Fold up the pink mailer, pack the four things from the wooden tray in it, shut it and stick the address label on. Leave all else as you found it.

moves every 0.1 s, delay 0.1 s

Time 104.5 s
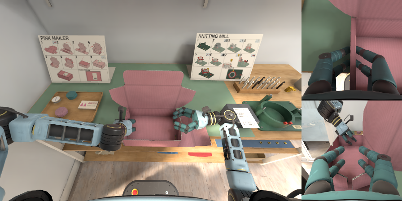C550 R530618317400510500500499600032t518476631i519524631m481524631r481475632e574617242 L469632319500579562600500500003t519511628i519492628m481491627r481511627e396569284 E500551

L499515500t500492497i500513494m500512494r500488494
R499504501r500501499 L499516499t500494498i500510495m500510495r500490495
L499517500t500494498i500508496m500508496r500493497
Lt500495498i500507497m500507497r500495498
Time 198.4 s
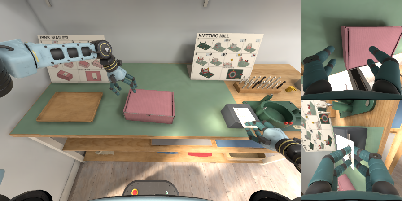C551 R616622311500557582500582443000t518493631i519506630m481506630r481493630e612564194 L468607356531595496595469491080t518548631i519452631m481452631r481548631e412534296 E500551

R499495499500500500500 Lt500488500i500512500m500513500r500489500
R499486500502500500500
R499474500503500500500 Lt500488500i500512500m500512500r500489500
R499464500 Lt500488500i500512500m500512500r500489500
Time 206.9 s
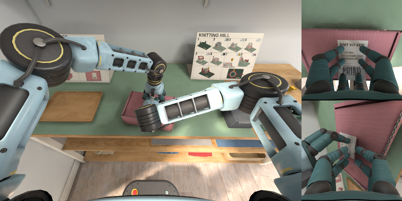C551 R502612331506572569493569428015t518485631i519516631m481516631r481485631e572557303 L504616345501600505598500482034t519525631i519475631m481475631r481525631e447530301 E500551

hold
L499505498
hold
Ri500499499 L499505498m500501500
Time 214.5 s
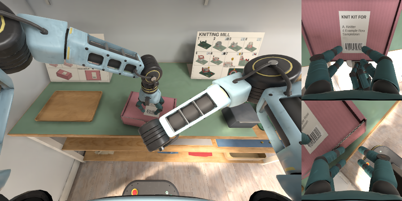C551 R508624306509591541562527426030t518477631i519523631m481523631r481477631e570545303 L497606328502600505597499478048t518533631i519468631m481468631r481532631e435517295 E500551

R506487502500499500500t501479500i500518500m500518500r500482500 L457482507497500493500e453498489
R510476482499496500500t501474499i500519500m500519500r500481500 L451485508496500492500
R520470475496489499500t500476499 L448486508496500492500
R531469479492483497500t500493500 L448486507496500492500
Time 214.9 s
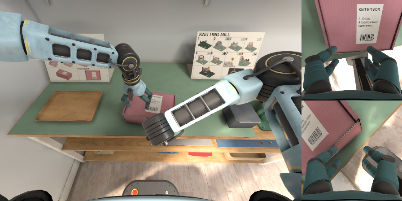C551 R512618304507591540566526429070t519453630i519540632m481540631r481460631e576541301 L482600330511599501597489478069t518543631i519458631m481458631r481542631e417517290 E500551

R538470486485478494500t500503501 L449486508496500493500e450519482
R541471490479475493500t500507501 L449487508496500493500e454522481
R542471493476472496500 L448487509496500493500
R542470493475470500500 L450488508496500493500
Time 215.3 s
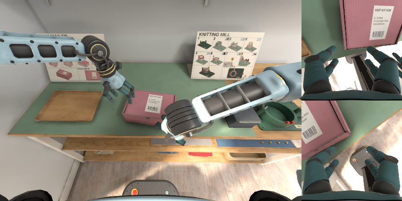C551 R525608300504597522585508447070t519456631i519542631m481542631r481458631e596535291 L464595333521598497595479479069t518543631i519457631m481457631r481543631e400523283 E500551

R543470493479469505500 L465491505497500495500
R541472493483470508500 L482495502
R530481494489478508500
hold
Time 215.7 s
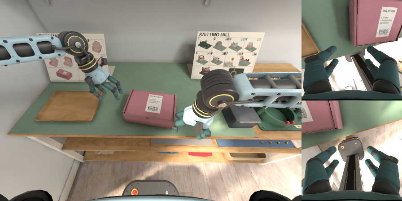C551 R538599298493600501597507478070t519457631i519543631m481543631r481457631e614538275 L455593335526596494594474479069t518543631i519457631m481457631r481543631e394526279 E500551

hold
R500499499
hold
hold
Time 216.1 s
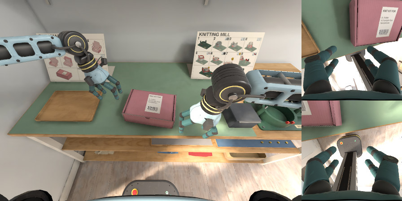C551 R539598297492600498598507481070t519457631i519543631m481543631r481457631e616539273 L455593335525597494594474479069t518543631i519457631m481457631r481543631e394526279 E500551

hold
hold
R501500499 L501499499
hold
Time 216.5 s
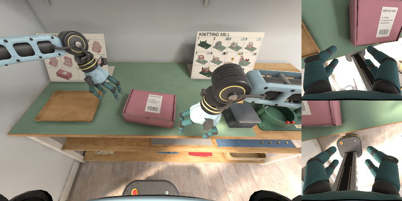C551 R539598297492600498598507481070t519457631i519543631m481543631r481457631e616539273 L455593335525597494594474479069t518543631i519457631m481457631r481543631e394526279 E500551

hold
hold
R500499499
hold
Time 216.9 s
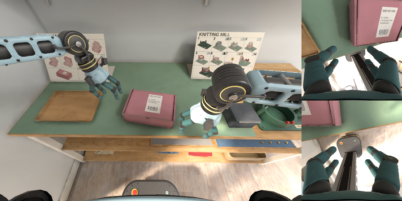C551 R539598297492600498598507481070t519457631i519543631m481543631r481457631e616539273 L455593335525597494594474479069t518543631i519457631m481457631r481543631e394526279 E500551

hold
hold
hold
hold
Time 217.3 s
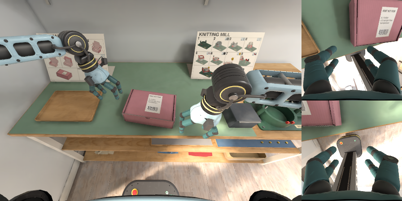C551 R539598297492600498598507481070t519457631i519543631m481543631r481457631e616539273 L455593335525597494594474479069t518543631i519457631m481457631r481543631e394526279 E500551

done
